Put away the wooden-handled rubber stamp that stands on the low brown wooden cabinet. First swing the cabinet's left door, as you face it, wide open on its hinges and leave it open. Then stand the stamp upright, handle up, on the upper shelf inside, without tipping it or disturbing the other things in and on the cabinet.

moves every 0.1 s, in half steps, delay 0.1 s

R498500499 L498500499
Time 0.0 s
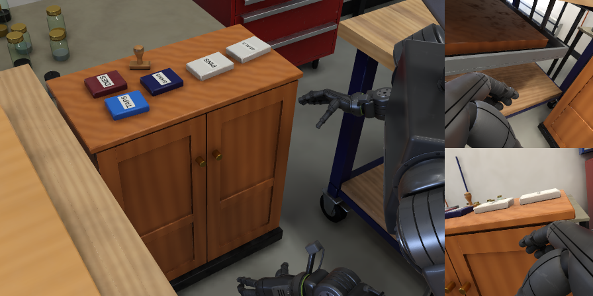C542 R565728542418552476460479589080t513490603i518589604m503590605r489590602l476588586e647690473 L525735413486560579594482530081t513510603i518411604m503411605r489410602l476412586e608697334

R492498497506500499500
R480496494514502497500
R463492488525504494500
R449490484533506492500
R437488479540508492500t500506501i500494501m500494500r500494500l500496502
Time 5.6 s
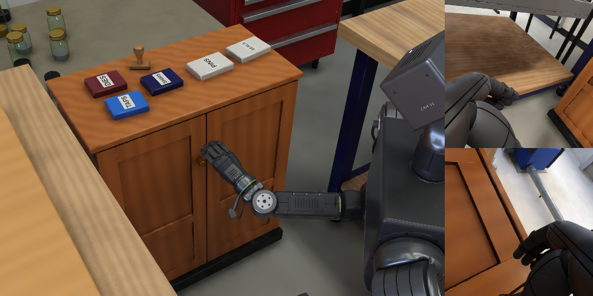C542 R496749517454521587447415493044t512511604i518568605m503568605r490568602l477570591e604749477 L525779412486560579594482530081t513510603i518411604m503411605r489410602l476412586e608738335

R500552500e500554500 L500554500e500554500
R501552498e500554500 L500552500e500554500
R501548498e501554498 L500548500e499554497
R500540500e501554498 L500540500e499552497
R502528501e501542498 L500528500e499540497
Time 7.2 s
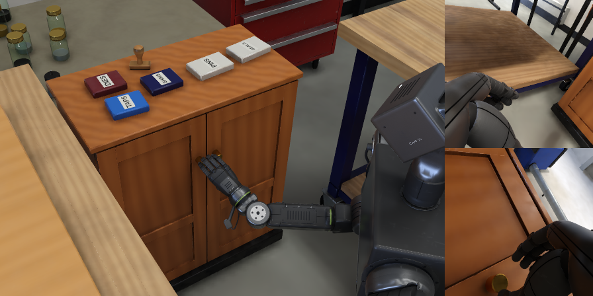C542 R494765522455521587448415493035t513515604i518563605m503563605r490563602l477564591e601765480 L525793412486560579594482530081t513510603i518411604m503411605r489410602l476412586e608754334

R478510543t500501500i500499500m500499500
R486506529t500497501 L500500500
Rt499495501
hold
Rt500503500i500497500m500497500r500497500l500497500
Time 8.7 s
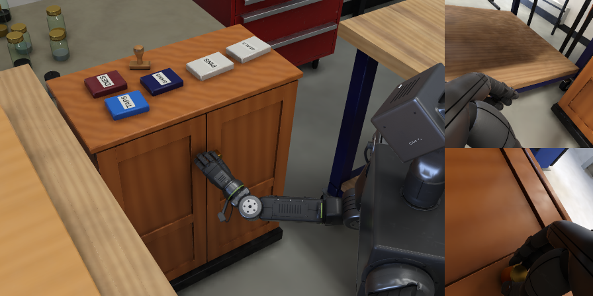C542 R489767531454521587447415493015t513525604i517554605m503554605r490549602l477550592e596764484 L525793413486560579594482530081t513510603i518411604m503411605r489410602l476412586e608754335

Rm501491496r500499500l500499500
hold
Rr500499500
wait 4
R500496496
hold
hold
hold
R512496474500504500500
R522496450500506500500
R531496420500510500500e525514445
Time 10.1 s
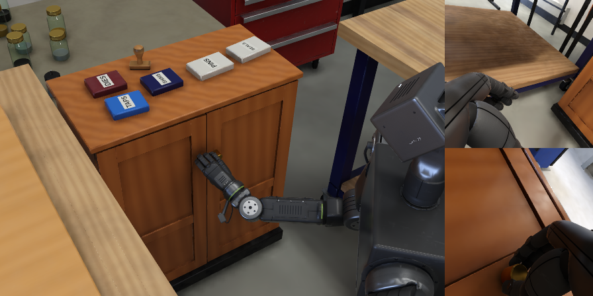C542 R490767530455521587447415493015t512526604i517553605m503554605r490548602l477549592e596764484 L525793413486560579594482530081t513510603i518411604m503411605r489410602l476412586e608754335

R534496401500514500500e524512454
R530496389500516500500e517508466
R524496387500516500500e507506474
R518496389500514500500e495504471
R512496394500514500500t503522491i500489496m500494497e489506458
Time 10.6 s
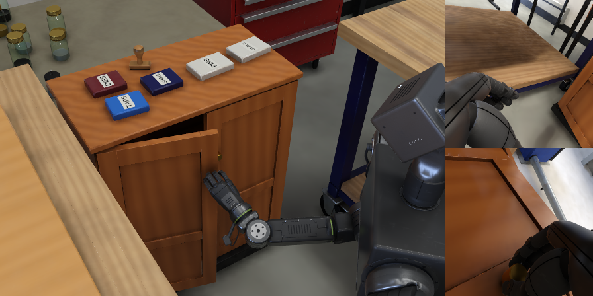C542 R497767509464521591447415499014t512526604i517552605m504553605r490548602l477549592e600766475 L525793413486560579594482530081t513510603i518411604m503411605r489410602l476412586e608754334

R506496412501512498500t501508498i500496499m500498499
R502496430t500499500i500501500m500501500r500501500l500501500
R501498453502506501500t500499500i499502500m500502500r500502500l500502500
R501500472t500499500i500503500m500503501r500503500l500503500
R501500484500502500500t500499499i500503500m500503500r500503500l500503500
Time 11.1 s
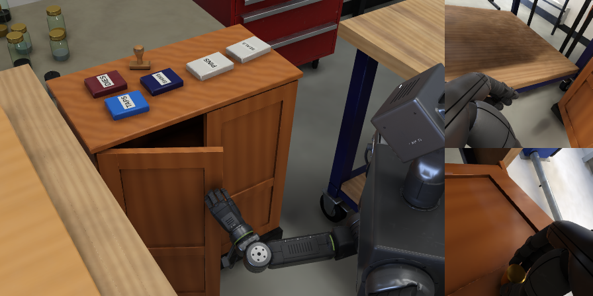C542 R498766494470521593447415502018t513522605i517553605m503554605r490549602l477550592e598767467 L525793412486560579594482530081t513510603i518411604m503411605r489410602l476412586e608754335

R504500490500498500500t500495499i500505500m500506500r500507500l500507500
R515498495498490499500t500489499i500510500m500511500r500513500l500511501
R529498502498482499500t500487500i500513500m500514500r500517500l500515501
R548496507497470498500t500491500m500509500r500512500l500513500
R562496511497462498500r500507500
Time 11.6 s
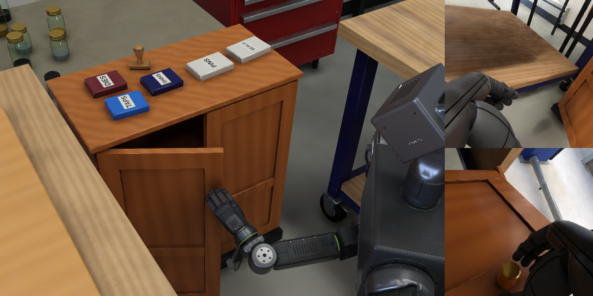C542 R501766492465521591446416500044t512511604i517567605m503568605r490566603l476566593e601767467 L525793412486560579594482530081t513510603i518411604m503411605r489410602l476412586e608754335

R566496516496456500500t500499500
R560496521494454501500
R549496531492454502500l500501500e577440615
R539496539491454504500
R528498546489454503500
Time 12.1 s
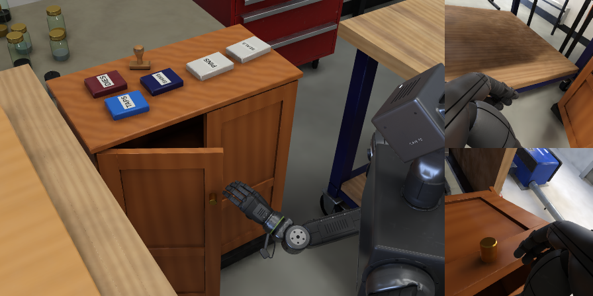C542 R512766496439525575449415487048t512508604i517569605m503570605r490570603l476572592e621759485 L525793412486560579594482530081t513510603i518411604m503411605r489410602l476412586e608754334

R517498551486454503500
R506496551485456502500
R497496550485456502500
R487496544483456501500
R478496538484456499500
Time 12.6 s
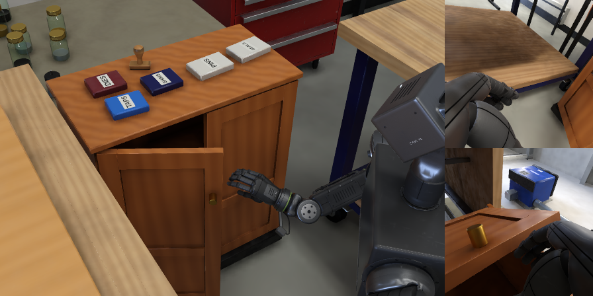C542 R514765505419530551455413480048t512508604i517569605m503570605r490570603l476572592e626743509 L525793413486560579594482530081t513510603i518411604m503411605r489410602l476412586e608754334

R466494528482456498500
R455494514483456497500
R445492494484460495500
R441490470485466490500
R446484435484474488500
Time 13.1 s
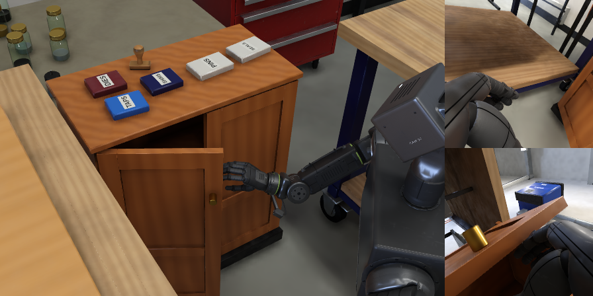C542 R506765509408535519461411477048t512508604i517569605m503570605r490570603l476572592e618733522 L525793413486560579594482530081t513510603i518411604m503411605r489410602l476412586e608754335

R454478407485484483500
R464472385486494481500i501501500e496558455
R467468373487500480500e503584424
R464462369487502480500e486588418
R458460367486504481500e451566443
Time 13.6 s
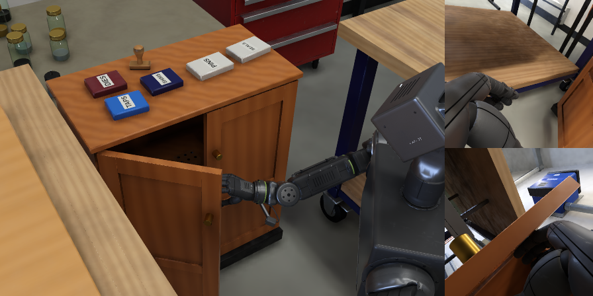C542 R497761490412547505453413483048t512508604i517569605m503570605r490570603l476572592e614741517 L525793413486560579594482530081t513510603i518411604m503411605r489410602l476412586e608754335

R449460371488504481500e411542472
R439466376488506478500e382530480
R429470384490506475500e368528469
R423468390490506475500e362526453
R422468403491506477500
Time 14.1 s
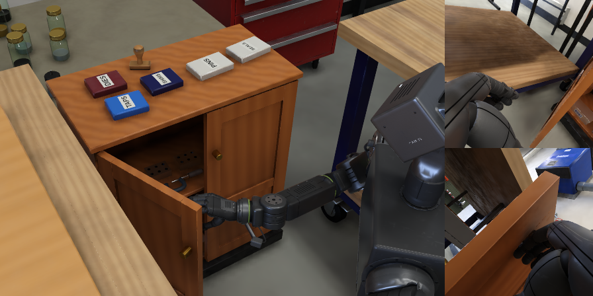C542 R484754462420560504439421495048t512509604i518568605m503570605r490570603l476572592e596752507 L525793413486560579594482530081t513510603i518411604m503411605r489410602l476412586e608754335

R424470419491506480500
R437476439492504483500i501503500
R451480455493502489500
R471486475
hold
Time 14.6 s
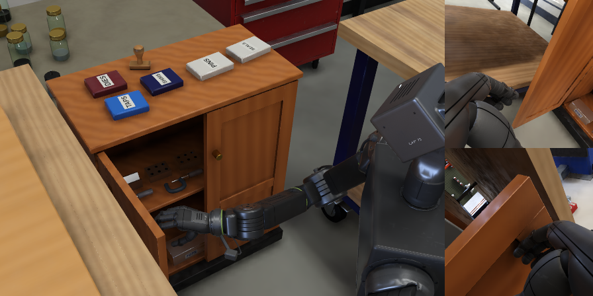C542 R470749447429570503430429502049t512509604i518570605m503570605r490570603l476572592e573755496 L525793412486560579594482530081t513510603i518411604m503411605r489410602l476412586e608754335

R497496498
hold
Ri499501501
hold
Ri499500500
hold
R503500502
R503502502i500499500
hold
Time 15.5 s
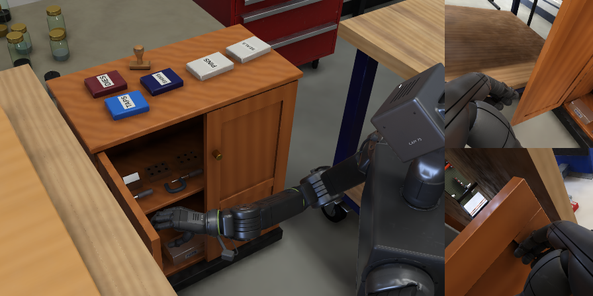C542 R469749447429570502430429502049t512509604i517570605m503570605r490570603l476572592e570755494 L525793412486560579594482530081t513510603i518411604m503411605r489410602l476412586e608754335

R502500501
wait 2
R501484522498508503500
R500468545494516506500
R498448574492526509500
R496434592490530512500e505496510
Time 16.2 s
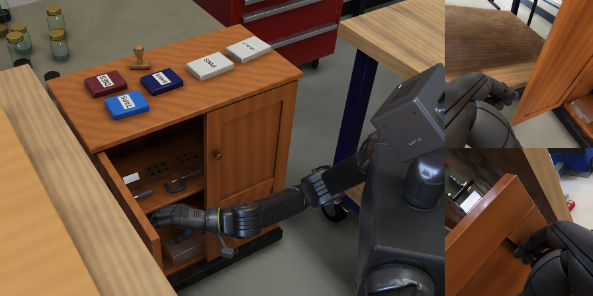C542 R469747450428570504431428506048t512509604i517569606m503570605r490570603l476572592e571755495 L525793412486560579594482530081t513510603i518411604m503411605r489410602l476412586e608754335

R492426603488534516500
R488422608486536515500
R484420608486538515500
R480420610486538515500
R480422610486538515500
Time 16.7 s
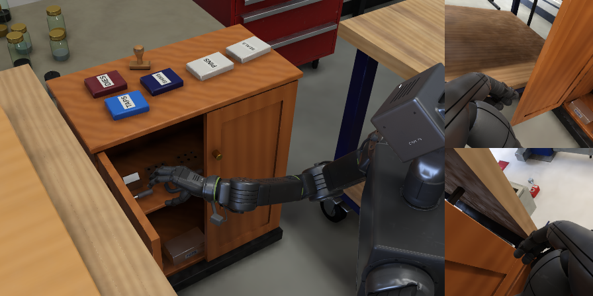C542 R467732471424564515441424528048t512509604i517569606m503570605r490570603l476572592e570753498 L525793413486560579594482530081t513510603i518411604m503411605r489410602l476412586e608754335

R479420612484536514500
R479422612484534514500
R480424615484534514500
R481428616484534514500
R482430619484532514500e458478492
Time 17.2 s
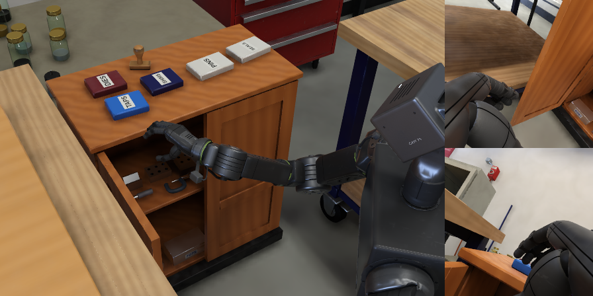C542 R462716495424559527458424549048t512509604i517569606m503570605r490570603l476572592e563748500 L525793413486560579594482530081t513510603i518411604m503411605r489410602l476412586e608754335

R483436621483530513500e454482483
R484442622482528510500e455476488
R485448625482528510500
R485452628482526510500
R488458632482526510500
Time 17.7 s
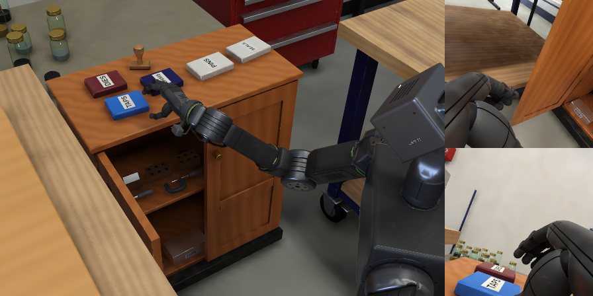C542 R458703521426557536477428566048t512509604i517569606m503570605r490570603l476572592e555742499 L525793413486560579594482530081t513510603i518411604m503411605r489410602l476412586e608754335

R490464633482524510500
R490470636482522510500
R492476637480520509500
R494484638479516508500
R496490637477512509500e472442518
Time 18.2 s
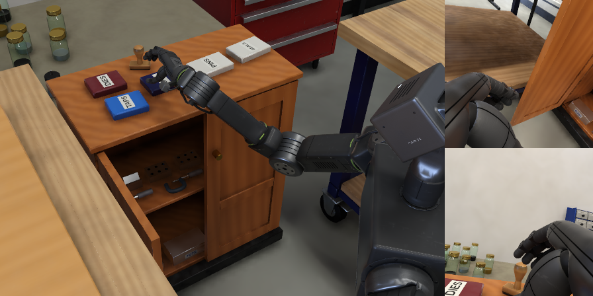C542 R455696549429558540493437578048t512509604i517569606m503570605r490570603l476572592e548732504 L525793413486560579594482530081t513510603i518411604m503411605r489410602l476412586e608754335

R497498628477508509500e468446506
R497506614480506509500e463448498
R497510588484504507500e467454496
R497510564488502504500e471460494
R498504537
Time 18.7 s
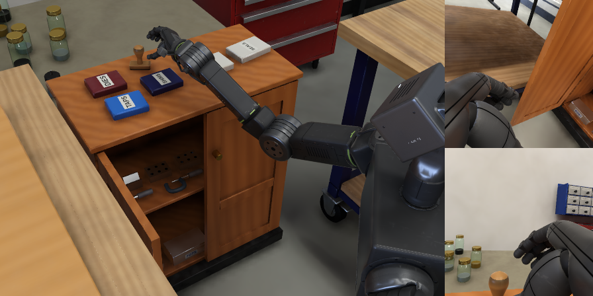C542 R454697575428560535501450587048t512509604i517569606m503570605r490570603l476572592e542720506 L525793413486560579594482530081t513510603i518411604m503411605r489410602l476412586e608754335

R499502513497500501500
hold
R501498498
hold
hold
hold
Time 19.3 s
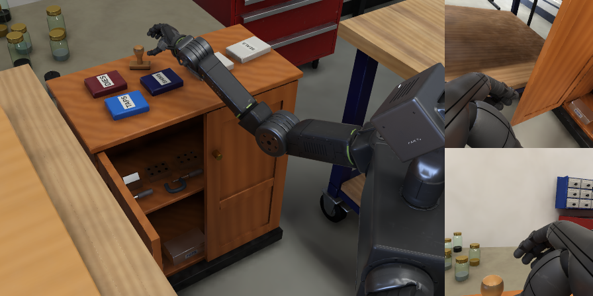C542 R453697580427560534502453588048t512509604i517569606m503570605r490570603l476572592e540717506 L525793413486560579594482530081t513510603i518411604m503411605r489410602l476412586e608754335

hold
R502496497
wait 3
R487510506t500503501i500498500m500497501r500497500l500498500e488486493
R473522513t500504500i500499499m500499500l500497500e479472489
R460530518t501510500i500496500m500498500
R459532517t500502500i500499500
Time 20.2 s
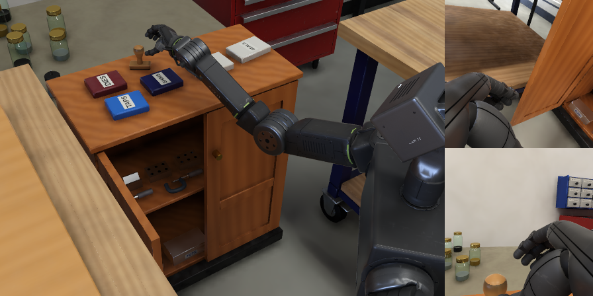C542 R452699581427560534502453588045t512511604i517568605m503568605r490568603l477570592e538716505 L525793413486560579594482530081t513510603i518411604m503411605r489410602l476412586e608754335

R464528515t500506500i500495500m500496500
R471524512t500497500i501500500m500499500
R481516507i500501500
Rt500496500i500502500
hold
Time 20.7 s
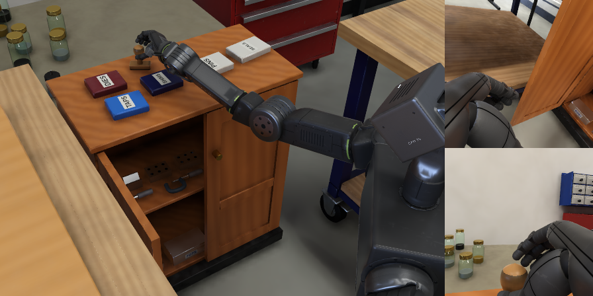C542 R444705584427560534502453588040t513513604i518566605m503567605r490567603l476569592e535705505 L525793413486560579594482530081t513510603i518411604m503411605r489410602l476412586e608754335

Rt500503500i500497500m500497500r500497500l500499500
Rt500505500i500495500m500495500r500495500l500496500
Rt500505500i500495500m500495500r500494500
Rt500504500i500495500m500495500r500494500l500496500
Rt500504500i500495500m500495500r500494500l500496500
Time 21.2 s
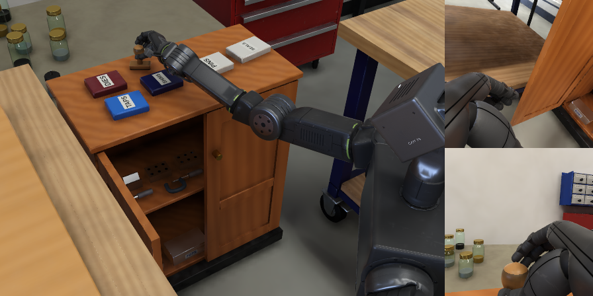C542 R444706585427560534502453588032t513517604i517561605m503562605r490562603l476565592e535704506 L525793413486560579594482530081t513510603i518411604m503411605r489410602l476412586e608754334

Rt500504500i500495500m500495500r500494500
R501498498t500499500i500497500m500495500r500494500l500496500
Rt500501500i500499500m500499500l500495500
Rt500508498i500496499m500499499l500493500
Rt501516496i500493498m500498499
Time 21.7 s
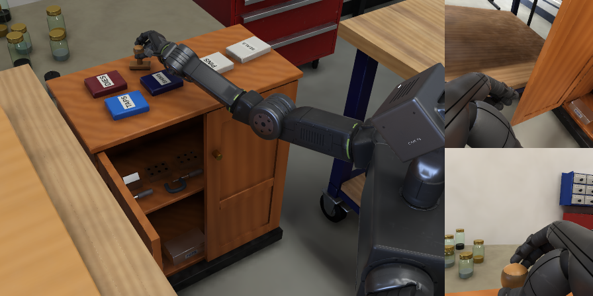C542 R444706585427560534502453588027t513518605i518558606m503557605r490553603l476558592e535704506 L525793413486560579594482530081t513510603i518411604m503411605r489410602l476412586e608754334

Rt501519495i500491498m500496499
Rm500495498
Ri499489497m500494498r500499500l501499500
Rm500493498
hold
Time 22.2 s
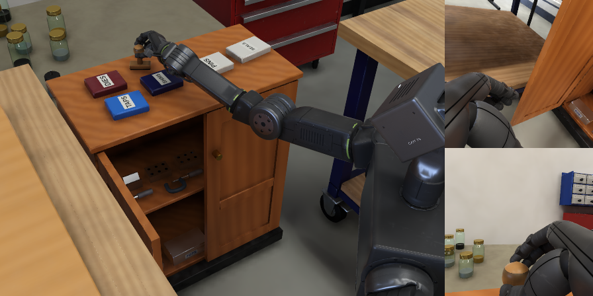C542 R443706585427560534502453588024t513521604i518558606m503558605r490553603l477554592e535704506 L525793413486560579594482530081t513510603i518411604m503411605r489410602l476412586e608754335

hold
R502478497
R502458497
R502446497
R502448497
R504464498
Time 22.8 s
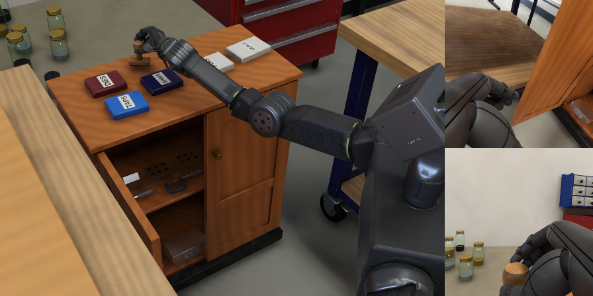C542 R443701585427560534502453588024t513521604i517557605m503557605r490552603l477554592e535701506 L525793413486560579594482530081t513510603i518411604m503411605r489410602l476412586e608754335

hold
R503492499
hold
hold
hold
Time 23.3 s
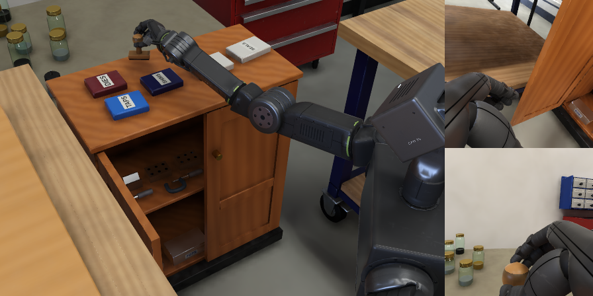C542 R444697585427560533502453588024t513521604i517557605m503557605r490552603l477554592e534699506 L525793413486560579594482530081t513510603i518411604m503411605r489410602l476412586e608754334

R498488473
R495478447502498501500
R491466414
R492460393502496504500
R496462375502496504500
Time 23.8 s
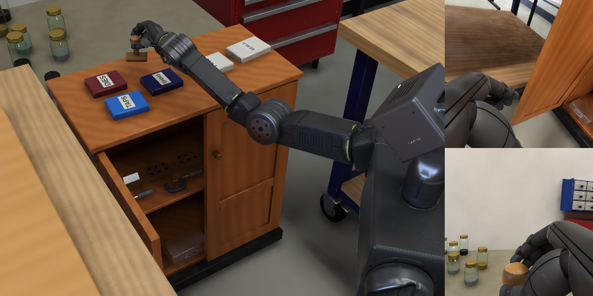C542 R443694578427560533501452588024t513521604i517557605m503557605r490552603l477554592e533705502 L525793413486560579594482530081t513510603i518411604m503411605r489410602l476412586e608754334

R503468367502494504500
R511476363501492503500
R518482362501492503500
R523490363501490503500
R527496363501490503500
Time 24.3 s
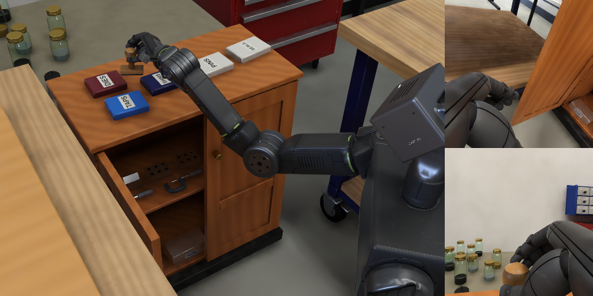C542 R443688551424558531499452587024t513521604i517557605m503557605r490552603l477554592e531720489 L525793413486560579594482530081t513510603i518411604m503411605r489410602l476412586e608754335

R530504366501490503500
R533510365501488503500
R536518369501488503500e529562457
R539528371500488504500e539564468
R538542375501486503500e547566475
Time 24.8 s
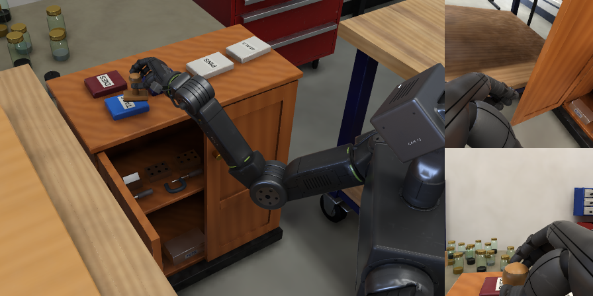C542 R450689523421556526493451587024t513521604i517557605m503557605r490552603l477554592e534733476 L525793412486560579594482530081t513510603i518411604m503411605r489410602l476412586e608754334

R539558382499486502500e554568478
R535578396498486499500e562570477
R530596415498486499500
R522614438499486497500
R516626460499486497500e585562504
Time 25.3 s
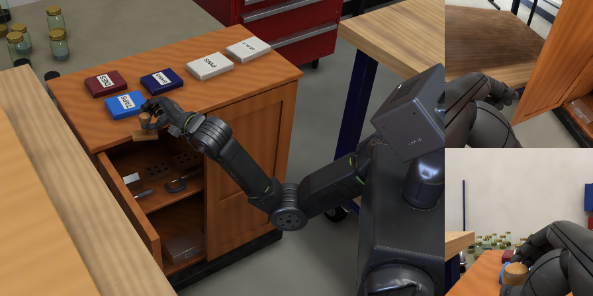C542 R457704499418555517485451586024t513521604i517557605m503557605r490552603l477554592e546747471 L525793412486560579594482530081t513510603i518411604m503411605r489410602l476412586e608754335

R509632482499488497500e588550544
R506634499499488497500e585534579
R502634515500488496500e578522587
R498634529500488496500e569516567
R494630543500490496500e558510546
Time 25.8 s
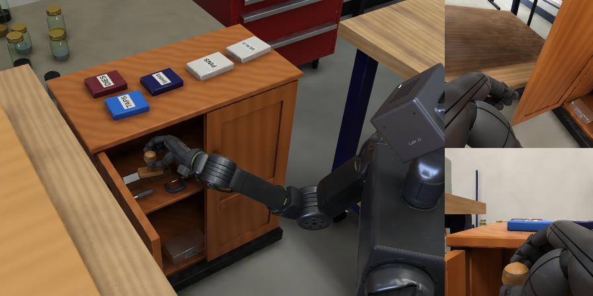C542 R459732496418556511477451584024t513521604i517557605m503557605r490552603l477554592e563757479 L525793413486560579594482530081t513510603i518411604m503411605r489410602l476412586e608754334

R492626554499490497500e547506534
R491620563499490497500e536502530
R491616570499488497500e526498530
R491610577499488497500e514494530
R491606582499488497500t500516495m501493497e505490529
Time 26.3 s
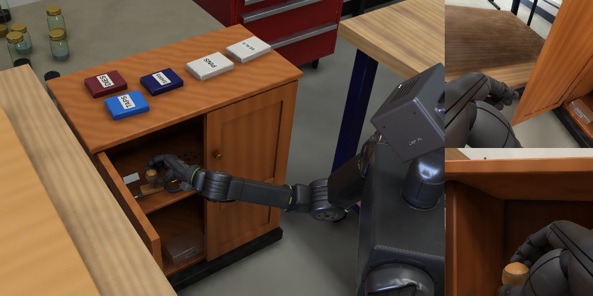C542 R456758508419558504470451582024t513521604i517557605m503557605r490552603l477554592e573759487 L525793413486560579594482530081t513510603i518411604m503411605r489410602l476412586e608754335

R493596578499490497500e497488524
R495582572498490496500e488488519
R499564558e487490513
R498546544499494497500e486492508
R500526526
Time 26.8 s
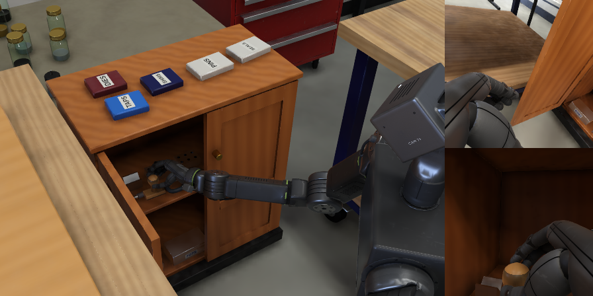C542 R455777523420560498463453580024t512521604i517557605m503557605r490552603l477554592e572757492 L525793413486560579594482530081t513510603i518411604m503411605r489410602l476412586e608754335

Rt502517496
R501502503
hold
hold
hold
R493512512
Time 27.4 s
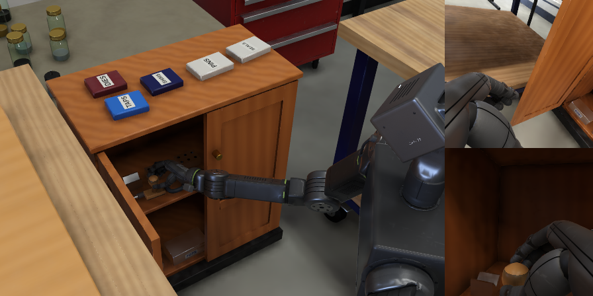C542 R455779525420560497461453579024t512520604i517557605m503557605r490552603l477554592e571756492 L525793413486560579594482530081t513510603i518411604m503411605r489410602l476412586e608754335

R486526522
R484540525
R487544520
R493540512
R496538502
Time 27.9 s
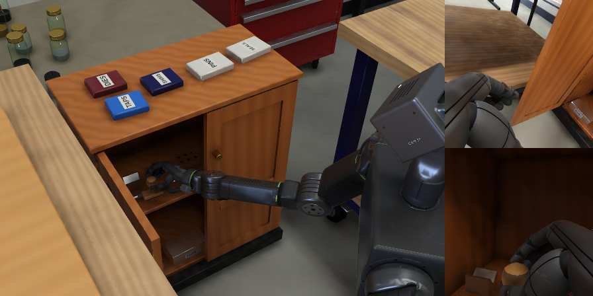C542 R452785529420560497461453579024t512520604i517557605m503557605r490552603l477554592e565755488 L525793413486560579594482530081t513510603i518411604m503411605r489410602l476412586e608754335

R499532497
R502526494
R502516497
hold
R501500498
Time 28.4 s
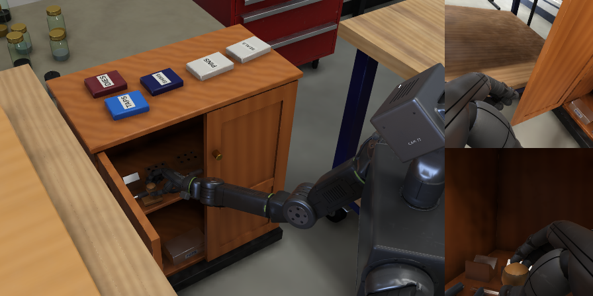C542 R452791529420560497461453579024t512520604i517557605m503557605r490552603l477554592e557754478 L525793413486560579594482530081t513510603i518411604m503411605r489410602l476412586e608754335

hold
hold
hold
Rt501509498i500495499m500497499
Rt500499500i500499500m500499500
Ri500501500m500501500r500501500l500501500
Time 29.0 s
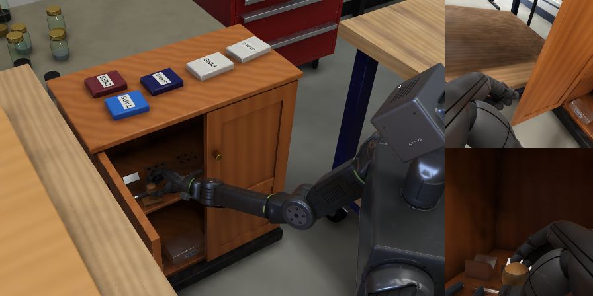C542 R452792529420560497461453579024t513520604i518558605m503558605r490552603l477554592e557754477 L525793413486560579594482530081t513510603i518411604m503411605r489410602l476412586e608754335

Rt500498500i500501500m500501500r500502500l500502500
Rt500498500i500502500m500502500r500503500l500503500
Rt500497500i500502500m500503500r500504500l500504500
Rt500493500i500508500m500508500r500511500l500512500
Rt500492500i500509500m500508500r500514500l500512500
Ri500506500l500510499
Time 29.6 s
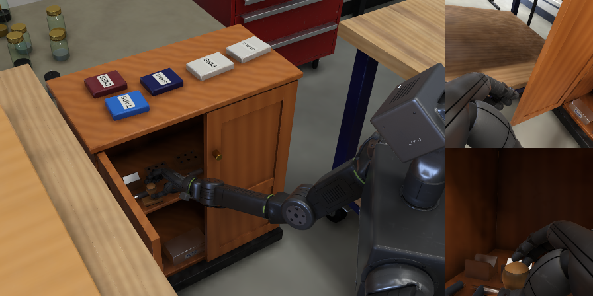C542 R452792529420560497461453579034t513515605i518563606m503563605r490558603l477560592e557754477 L525793413486560579594482530081t513510603i518411604m503411605r489410602l476412586e608754335

Rt500497500l500505499
hold
Rl500501500
R509486508
R525468509502502501500t500501500
R543456499
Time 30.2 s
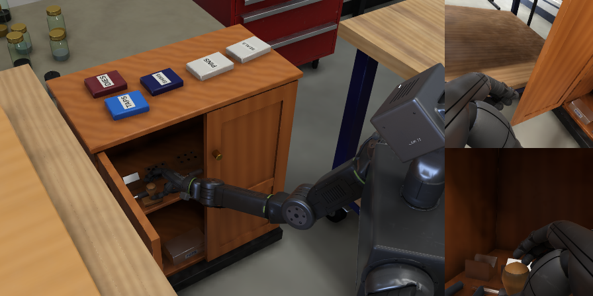C542 R452792530420560497462453579046t513509605i518568606m503568605r490569603l477571592e557754478 L525793412486560579594482530081t513510603i518411604m503411605r489410602l476412586e608754335

R562450477
R571452450497496501500
R576456425
R573460407
R571462398
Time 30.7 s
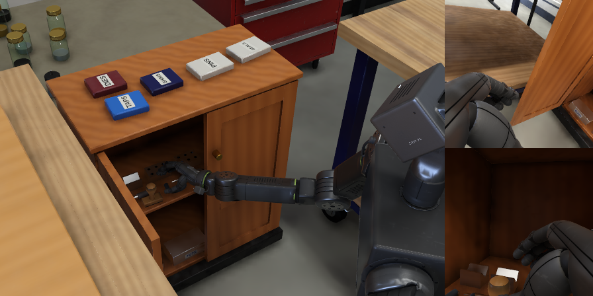C542 R462783527420560499463452580045t513510605i518568606m503568605r490569603l477571592e581757496 L525793413486560579594482530081t513510603i518411604m503411605r489410602l476412586e608754334

R567464401
R564466410e567514476
R554470425e554512475
R541476443e540510478
R527482460500500500500e527508484
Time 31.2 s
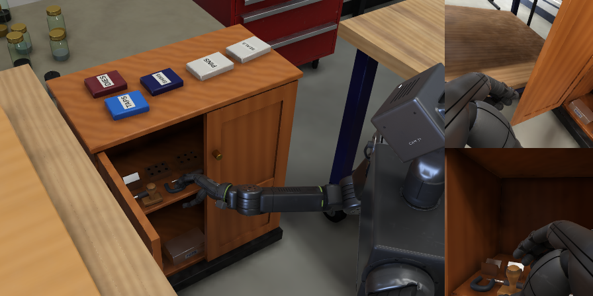C542 R478775506420560497462453580045t513510605i518568606m503568605r490569603l477571592e597760493 L525793413486560579594482530081t513510603i518411604m503411605r489410602l476412586e608754334

hold
hold
hold
hold
hold
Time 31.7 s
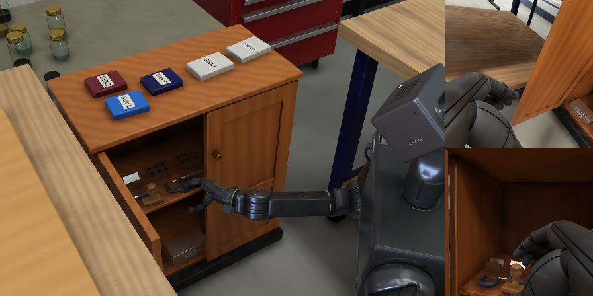C542 R481773501420560497461453580045t513510605i518568606m503568605r490569603l477571592e600761491 L525793413486560579594482530081t513510603i518411604m503411605r489410602l476412586e608754335

hold
R500500500
hold
hold
hold
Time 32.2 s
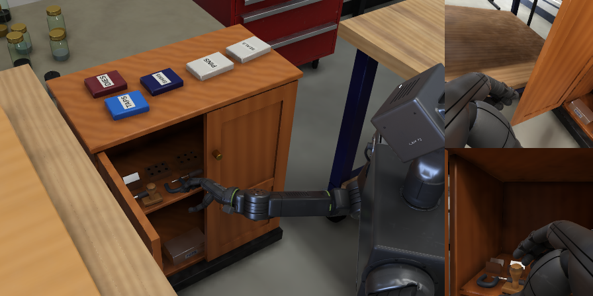C542 R481773501420560497462453580045t513510605i518568606m503568605r490569603l477571592e600761491 L525793413486560579594482530081t513510603i518411604m503411605r489410602l476412586e608754335

done
